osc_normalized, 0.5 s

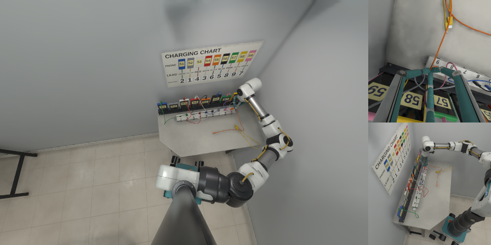R 634 -300 81, 3 3 -100, -18 98 2, 0, tips 0 -4 200, 6 5 201, -2 4 200. Base. Camera 39 2 1078, 35 8 -93, 20 -98 -1

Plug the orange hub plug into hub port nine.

[0.034, -0.010, 0.000, -0.007, 0.000, 0.055, 0.81, 0.000, 0.000, 0.000, 0.000, 0.000, 0.000, 0.000, 0.000, 0.000, 0.000, 0.000, 0.000]
